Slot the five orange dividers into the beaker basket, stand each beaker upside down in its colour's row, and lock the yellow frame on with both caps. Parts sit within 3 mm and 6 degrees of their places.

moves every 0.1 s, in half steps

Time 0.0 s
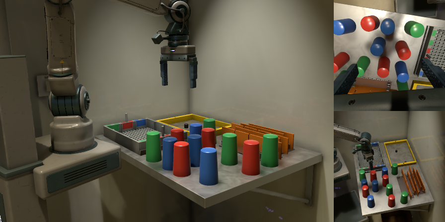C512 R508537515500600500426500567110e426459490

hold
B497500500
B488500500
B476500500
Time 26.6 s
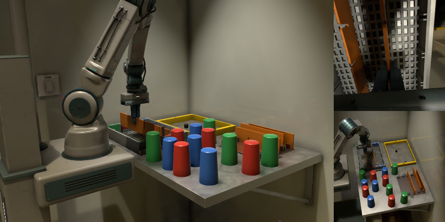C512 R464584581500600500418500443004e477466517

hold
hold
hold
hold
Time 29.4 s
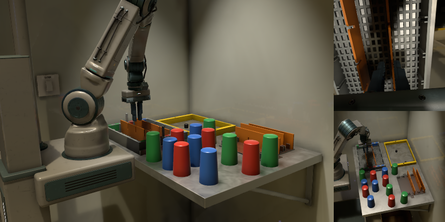C512 R467579581500600501418500443015e478466512

R580440477
R595460474
R602474472
R603484470
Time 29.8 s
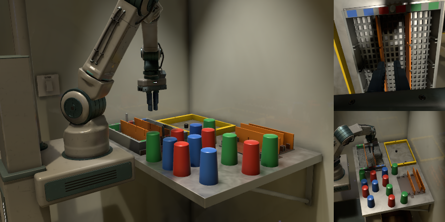C512 R486569576499600501418500443015e481467498

R603490470500500500504
R603496470
R606500470
R605500471
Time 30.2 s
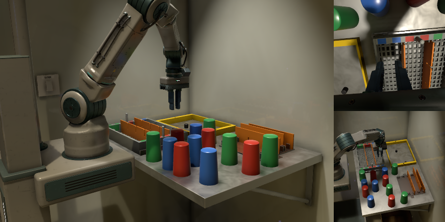C512 R508568569499600501418500443019e488474490

R603500470
R603500470
R605500471
R605500471
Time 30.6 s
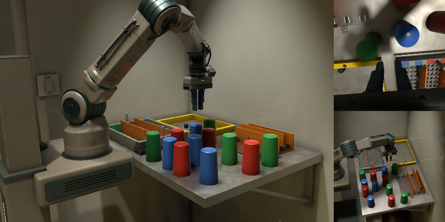C512 R531568563499600501418500443019e496481486

R603500470
R603500470
R603500470500500497500
R604500473
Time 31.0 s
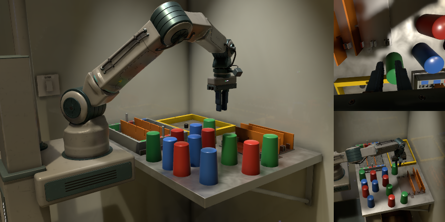C512 R553568557499600501418500443019e504490485

R602500472
R599500472e534538525
R590500475
R567498484
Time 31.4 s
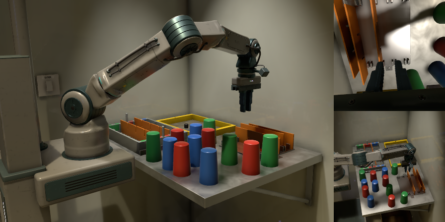C512 R574568551499600500418500443019e511499489

R542500490
hold
R503500500
hold
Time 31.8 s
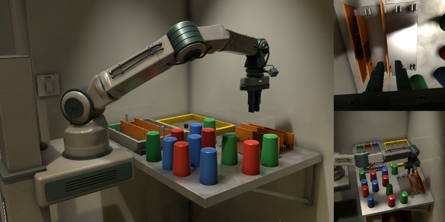C512 R579568549500600500418500443019e513502491

hold
R503516500
R506536499
R510564500
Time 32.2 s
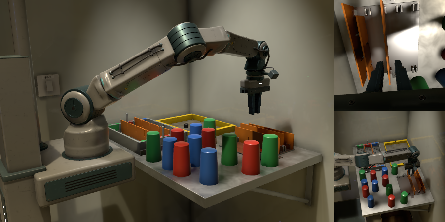C512 R580572549500600500418500443019e514503491

R513584500
R510588498
R504576498
R501556498
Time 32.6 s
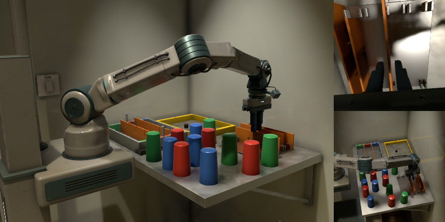C512 R582589549500600500418500443019e518512490

R502538501
R500520500
hold
hold
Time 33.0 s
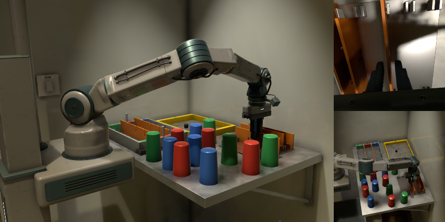C512 R582595549500600500418500443019e519514490

R500500500500500500481
hold
hold
hold
R500496500
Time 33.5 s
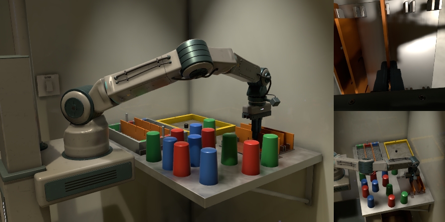C512 R582595549500600500418500443003e519514490

R500484500
R500464500
R500438500
R497416500
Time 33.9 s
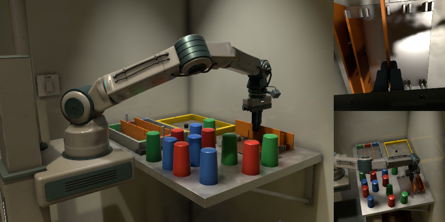C512 R582585549500600500418500443003e517511490

R485412506
R467418515500502500500e473446504
R440440526499512502500
R414460536499522502500
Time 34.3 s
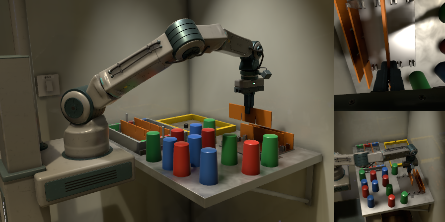C512 R573570553500600500415500448003e512500491

R402480542500532503500
R399490542499536504500
R399496542499538504500
R401498544500538503500
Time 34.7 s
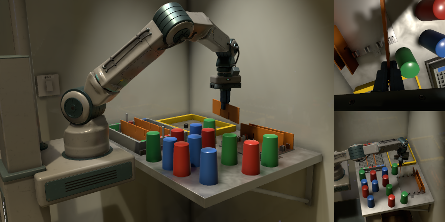C512 R551568562498600500404498472003e504489491

R399500542500538503500e461452520
R399500542499538504500e462454526
R400500545499538504500e462456528
R401500544500538503500
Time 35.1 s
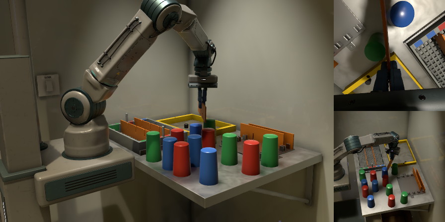C512 R530568571497600500400497500003e496479496

R399500542500538503500
R399498542500538503500
R401498544499538504500
R401498544499538504500
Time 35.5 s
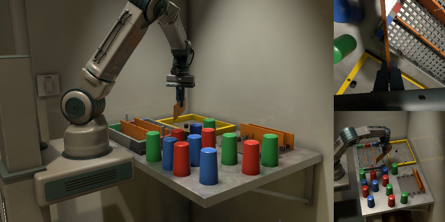C512 R508568581495600501404495528003e487471503

R401500544500538503500e453470539
R399500542500538503500e450470540
R399500542500538503500e453474539
R401500544500538503500e456478539
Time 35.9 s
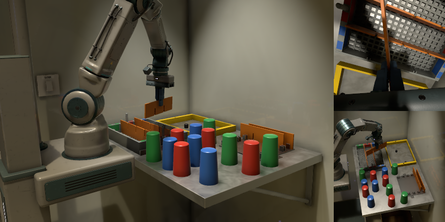C512 R487568590494600503416494554003e477465512

R401502544500538503500e459484539
R402506542502538504500e467490541
R407520539501536506500e493502541
R420532536499534504500e521516540
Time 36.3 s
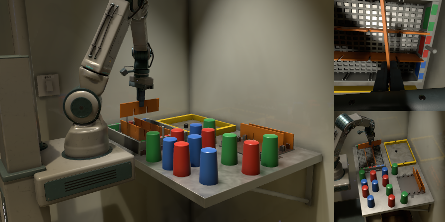C512 R466570598493600505434492575003e470462521

R447538524500526503500e532524533
R476536511502518501500e531522522
R493522502500510500500e520514511
R500508500500504500500
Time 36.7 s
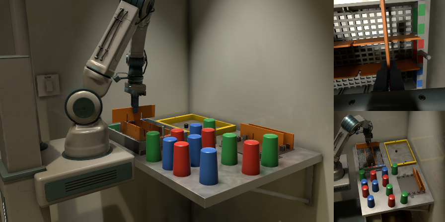C512 R461577601492600505443491582003e476467526

hold
hold
R502514501e518510507
R502526501e534522512
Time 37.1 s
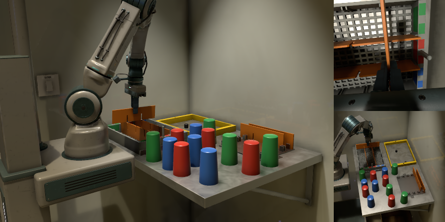C512 R461579601492600505443491582003e478468527

R502528501e533524513
R498522499e525518510
R501514496500502500500e517512501
R506506492500504500500e512508494
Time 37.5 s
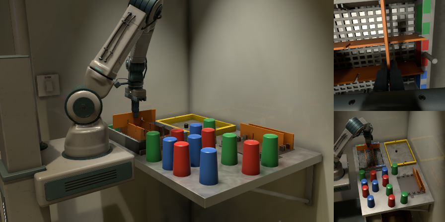C512 R461583601494600507444491582003e483471528

R508506499497506503500
R509506508
R508506509498502499500
R505504507502498494500
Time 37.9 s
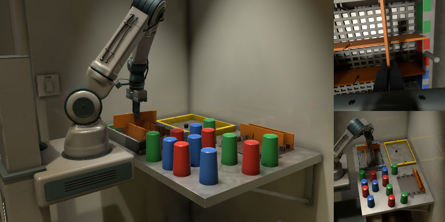C512 R462584601493600505445492583003e485473529

R506506502504494495500
R507504498503490497500
R501506498495494491500e503506512
R493506502488500486500e512520530
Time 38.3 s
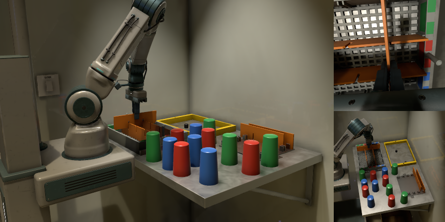C512 R462584601497600503443496582003e485473530

R492502504490500490500e515518523
Re508508509
hold
hold
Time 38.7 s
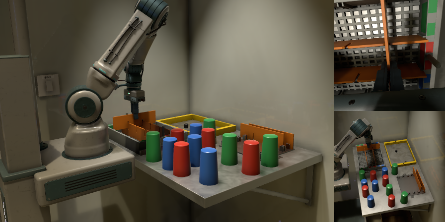C512 R461585601500600500443500582003e487476533

R500512500e515514504
R500524500e531530509
R500534500500500500500e540540511
R499536502e540544514
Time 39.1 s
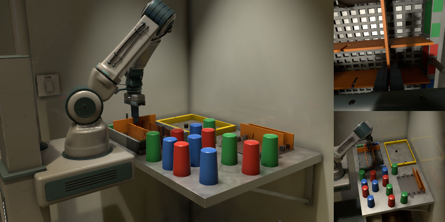C512 R461590601500600500443500582003e492481534

R497528500e532538511
R500518500e523526506
R500510500e513514503
Re504506501
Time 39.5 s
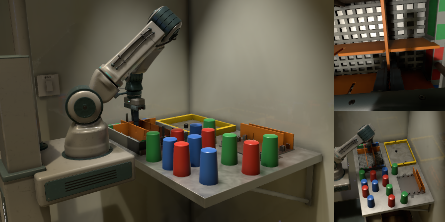C512 R461593601500600500443500582003e497486536

hold
hold
R500500500
hold
hold
R500500500500500500500
R500500500500500500512
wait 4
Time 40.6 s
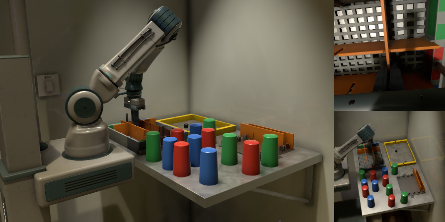C512 R461593601500600500443500582013e497486536

hold
hold
R500486500
R500466500
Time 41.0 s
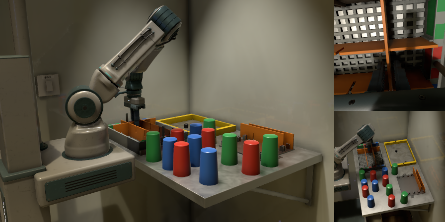C512 R461591601500600500443500582015e497486535

R507438498500492500500
R517416495500482500500
R541418487500472500500
R569432478500468500500
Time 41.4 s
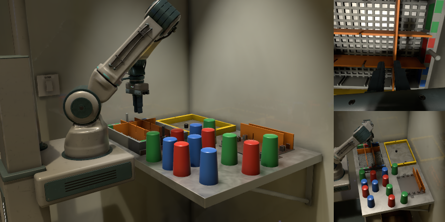C512 R467575599500600500431500573015e496481525

R589450472499466502500e534518425
R599466469499464502500e538528430
R603482467500464500500e536532436
R603488467498464499500e532534441
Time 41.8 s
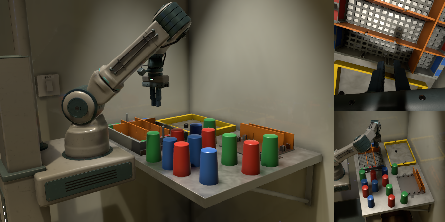C512 R488569593500600500415499553015e503486510

R603494467498466499500e530538447
R603498467500466500500e527540450
R603500467500464500500e526538454
R604500466500464500500e523538462
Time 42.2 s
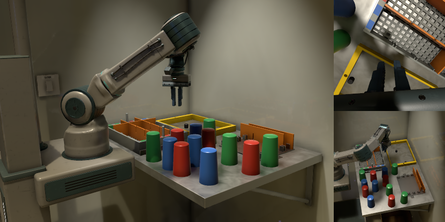C512 R511568586499600500404499529015e510495499

R605500469500466497500e521538468
R605500469500466497500
R603500467500464500500
R603502467500464500500
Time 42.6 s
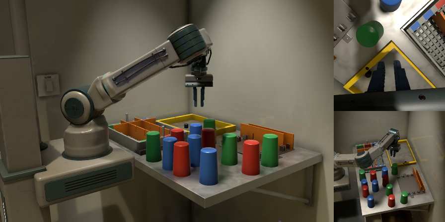C512 R533568579499600500400499503015e514503493

R603500467500464497500
R603500467500464497500
R603500467500466500500
R605500469500466500500
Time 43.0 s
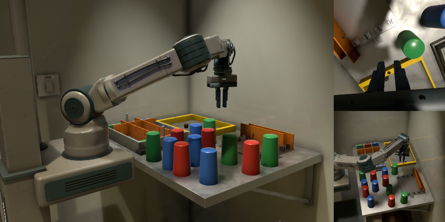C512 R555568572499600500402499478015e517510492

R603500470500464497500
R602500469500464497500
R601500470500466500500
R598500471500468500500e509516543
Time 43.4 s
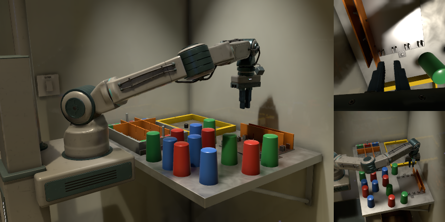C512 R577569565499600500411499454015e520517497

R579498479500472497500e506508541
R552496486500480497500
R528500494500490497500
R511500499
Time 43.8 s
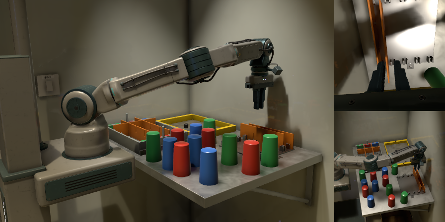C512 R587569562500600499417499444015e522519504

hold
hold
hold
R500500500
R500506500
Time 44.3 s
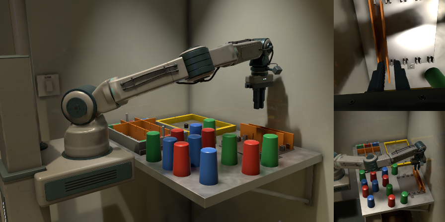C512 R587568563500600499417500444015e522518504

R503520500
R508544499
R513570500
R513586500
